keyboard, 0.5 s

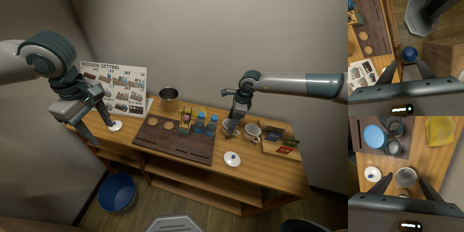R 297 568 459, 0 100 0, 30 0 96, 94. L -242 381 270, 0 100 0, -30 0 -96, 68. Base. Camera 658, 0 74 67, 100 0 0

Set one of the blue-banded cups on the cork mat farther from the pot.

R> f7
